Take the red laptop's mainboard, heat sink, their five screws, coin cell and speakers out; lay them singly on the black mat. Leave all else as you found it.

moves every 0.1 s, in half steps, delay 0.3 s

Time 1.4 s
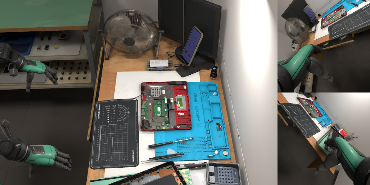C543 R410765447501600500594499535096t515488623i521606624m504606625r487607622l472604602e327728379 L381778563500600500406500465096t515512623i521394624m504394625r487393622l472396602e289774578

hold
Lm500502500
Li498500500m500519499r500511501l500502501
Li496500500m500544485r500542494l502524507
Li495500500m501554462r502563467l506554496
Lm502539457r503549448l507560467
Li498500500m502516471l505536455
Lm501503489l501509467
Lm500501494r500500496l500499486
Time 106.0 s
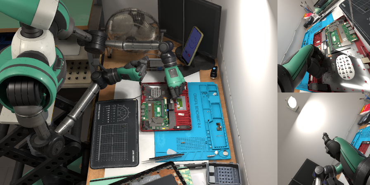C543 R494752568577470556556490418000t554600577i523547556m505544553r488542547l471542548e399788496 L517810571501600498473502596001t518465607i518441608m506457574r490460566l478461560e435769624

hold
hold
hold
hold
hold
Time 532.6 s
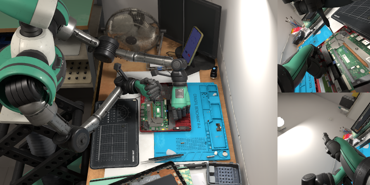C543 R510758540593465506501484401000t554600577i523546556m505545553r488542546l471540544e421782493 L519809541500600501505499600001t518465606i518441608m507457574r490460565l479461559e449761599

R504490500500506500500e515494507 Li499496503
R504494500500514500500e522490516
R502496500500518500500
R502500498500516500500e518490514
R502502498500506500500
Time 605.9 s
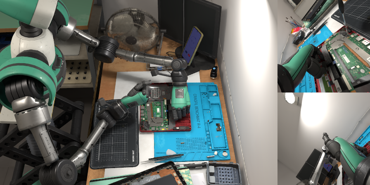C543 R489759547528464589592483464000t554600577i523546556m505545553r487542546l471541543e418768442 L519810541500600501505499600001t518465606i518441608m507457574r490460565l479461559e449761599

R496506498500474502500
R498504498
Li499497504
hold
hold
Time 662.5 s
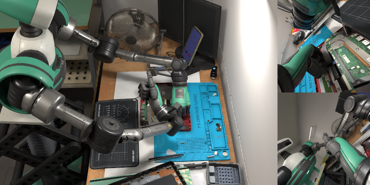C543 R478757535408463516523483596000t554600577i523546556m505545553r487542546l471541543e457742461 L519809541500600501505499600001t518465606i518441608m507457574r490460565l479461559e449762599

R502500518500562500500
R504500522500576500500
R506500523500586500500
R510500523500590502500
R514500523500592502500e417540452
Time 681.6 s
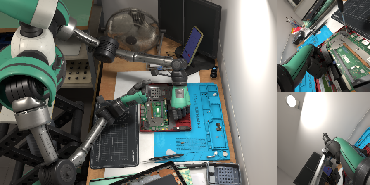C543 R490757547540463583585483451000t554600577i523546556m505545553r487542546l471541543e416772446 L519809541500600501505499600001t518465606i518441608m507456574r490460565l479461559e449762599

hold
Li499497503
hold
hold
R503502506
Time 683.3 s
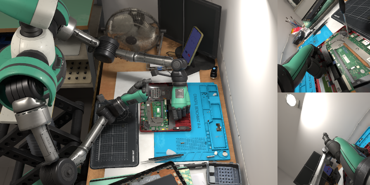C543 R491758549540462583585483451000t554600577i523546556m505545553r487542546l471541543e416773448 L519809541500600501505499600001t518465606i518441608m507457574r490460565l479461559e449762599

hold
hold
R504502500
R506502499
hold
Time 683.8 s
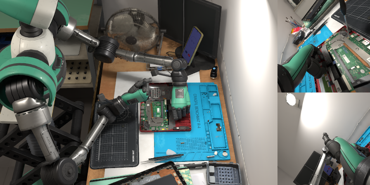C543 R491758550540462583585483451000t554600577i523546556m505545553r487542546l471541543e416774449 L519809541500600501505499600001t518465606i518441608m507457574r490460565l479461559e449762599

hold
hold
R499500494
R499500490
R499502490
hold
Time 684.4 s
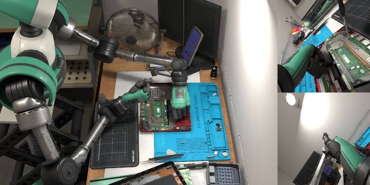C543 R492758550540462583585483451000t554600577i523546556m505545553r487542546l471541543e416773449 L519809541500600501505499600001t518465606i518441608m507457574r490460565l479461559e449762599

R502500500
hold
Li499496504
hold
hold
hold
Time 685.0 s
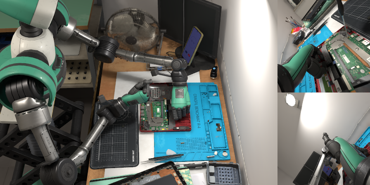C543 R491758548540462583585483451000t554600577i523546556m505545553r487542546l471541543e416773448 L519809541500600501505499600001t518465606i518441608m507457574r490460565l479461559e449762599

hold
R500502500
hold
hold
R502500500
hold
Li499496503
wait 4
R502502500
hold
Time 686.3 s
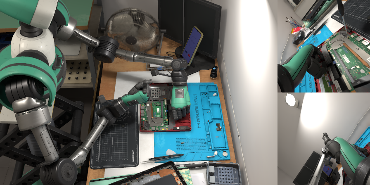C543 R491758548540462583585483451000t554600577i523546556m505545553r487542546l471541543e416773448 L519809541500600501505499600001t518465606i518441608m507457574r490460565l479461559e449762599

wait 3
R500498500
hold
hold
R502500500
R502498500
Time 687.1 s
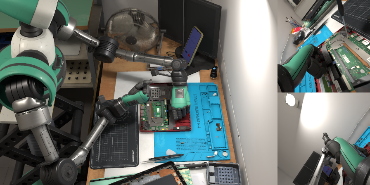C543 R491758548540462583585483451000t554600577i523546556m505545553r487542546l471541543e416773448 L519809541500600501505499600001t518465606i518441608m507457574r490460565l479461559e449762599

hold
R502498500
R502498500
R502496500
R500496500
R500494500
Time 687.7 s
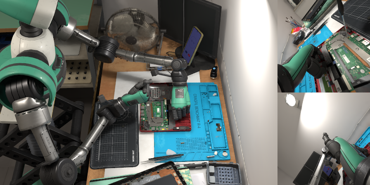C543 R491758548540463583585483451000t554600577i523546556m505545553r487542546l471541543e416773448 L519809541500600501505499600001t518465606i518441608m507457574r490460565l479461559e449762599

R500494500
R502494500 Li499496502
hold
hold
hold
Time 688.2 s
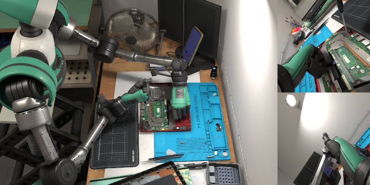C543 R491757548540462583585483451000t554600577i523546556m505545553r487542546l471541543e416773448 L519809541500600501505499600001t518465606i518441608m507457574r490460565l479461559e449762599

R500500498 Li499496503
R498500496
R497502494
R495502492
Li499496504
R497502494
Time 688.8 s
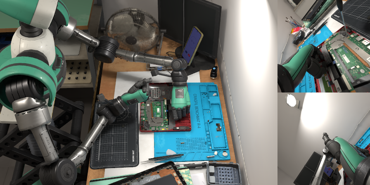C543 R491757548540463583585483451000t554600577i523546556m505545553r487542546l471541543e416772447 L519810541500600501505499600001t518465606i518441607m507456574r490460565l479461559e449762599

hold
R500500498
hold
Li499497504
hold
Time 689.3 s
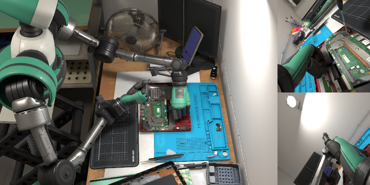C543 R490757547540463583585483451000t554600577i523546556m505545553r487542546l471541543e415772446 L519809541500600501505499600001t518465606i518441608m507456574r490460565l479461559e449762599

R502502502
R502504502
R502504502
hold
Li499496503
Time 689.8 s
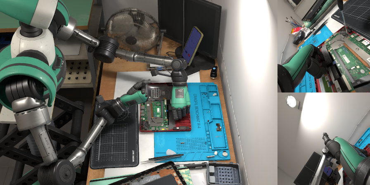C543 R490757547540462583585483451000t554600577i523546556m505545553r487542546l471541543e415772446 L519809541500600501505499600001t518465606i518442608m507457574r490460565l479461559e449762599

hold
hold
R502502500
R504504502
hold
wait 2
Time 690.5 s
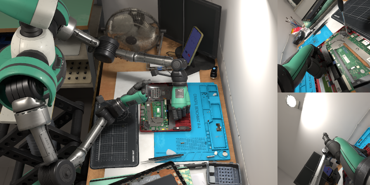C543 R490757547540462583585483451000t554600577i523546556m505545553r487542546l471541543e415772447 L519809541500600501505499600001t518465606i518441608m507457574r490460565l479461559e449762599

hold
R502502502
hold
Li499495502
hold
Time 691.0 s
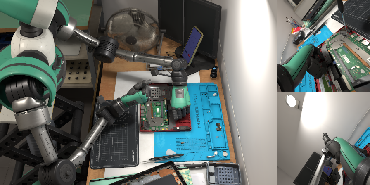C543 R491758547540462583585483451000t554600577i523546556m505545553r487542546l471541543e415772447 L519809541500600501505499600001t518465606i518441608m507457574r490460565l479461559e449762599

hold
R500500498
hold
hold
Li499497504
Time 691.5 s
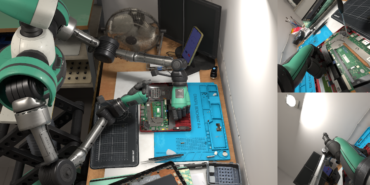C543 R491758547540462583585483451000t554600577i523546556m505545553r487542546l471541543e415773447 L519810541500600501505499600001t518465606i518441607m507456574r490460565l479461559e449762599

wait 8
R502502500
hold
hold
hold
hold
R500498500
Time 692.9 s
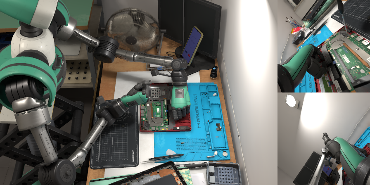C543 R491758547540462583585483451000t554600577i523546556m505545553r487542546l471541543e415772447 L519809541500600501505499600001t518465606i518441608m507457574r490460565l479461559e449762599

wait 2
R502500500
hold
R502498500
hold
R502496500
hold
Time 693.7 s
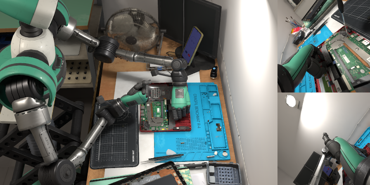C543 R490758547540462583585483451000t554600577i523546556m505545553r487542546l471541543e415772447 L519809541500600501505499600001t518465606i518441608m507457574r490460565l479461559e449762599

R500496500
R500496500
R500494500
R502494500
hold
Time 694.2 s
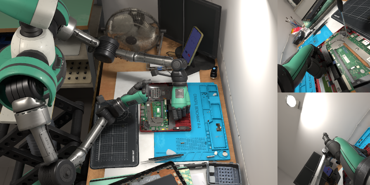C543 R490757547540463583585483451000t554600577i523546556m505545553r487542546l471541543e415772447 L519809541500600501505499600001t518465606i518441608m507457574r490460565l479461559e449762599

hold
hold
R500482500
R500468500e506494495
R504470498498510500500e502502504
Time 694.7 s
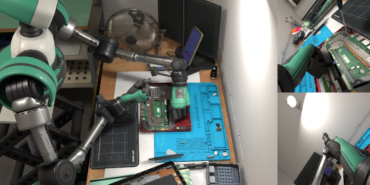C543 R491756547540462583585483451000t554600577i523546556m505545553r487542546l471541543e415772447 L519809541500600501505499600001t518465606i518441608m507457574r490460565l479461559e449762599

R510482495496522500500
R519494488494540503500
R524502478494556503500
R530508461496574502500
R533510448496586504500e486544598
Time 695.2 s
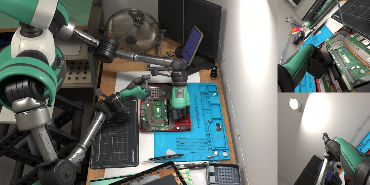C543 R493751546552465578578482440000t554600577i523546556m505545553r487542546l471541543e414775450 L519809541500600501505499600001t518465606i518441608m507457574r490460565l479461559e449762599

R534510440498592504500e497536607
R528510439500590502500e505526608
R519516448502580502500e510518601
R513520465502568502500e515508591
R508520479500550502500
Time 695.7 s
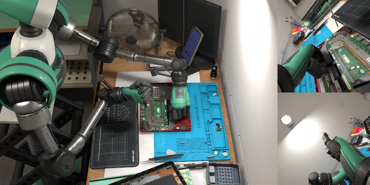C543 R501753533589468533527480406000t554600577i523546556m505545553r487542546l471541543e411783467 L519809541500600501505499600001t518465606i518441608m507457574r490460565l479461559e449761599

R505514489500532500500
R502510496500512500500
R500506502502496500500
R500506504500486502500
R500504504500486500500
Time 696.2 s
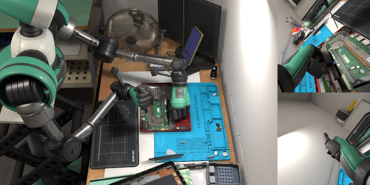C543 R503757524594468490484481403000t554600577i523546556m505545553r487542546l471541543e414785486 L519809541500600501505499600001t518465606i518441608m507457574r490460565l479461559e449761599

R500502502500490500500
hold
hold
hold
R515500507500498500500
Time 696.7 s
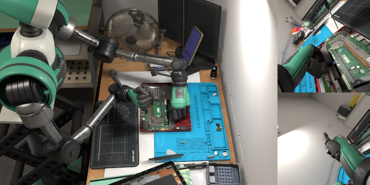C543 R503758525595468498492481402000t554600577i523546556m505545553r487542546l471541543e412785484 L519809541500600501505499600001t518465606i518441608m507457574r490460565l479461559e449761599

R525500514500494500500
R521500512500492500500
R509504505500492500500
R500504502500494500500 Li499496503
R498504502500494500500
R500504504
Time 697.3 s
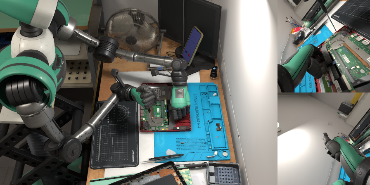C543 R506758527595468501495481402000t554600577i523546556m505545553r487542546l471541543e414785485 L519809541500600501505499600001t518465606i518441608m507457574r490460565l479461559e449761599

R500504502500496500500
hold
hold
hold
hold
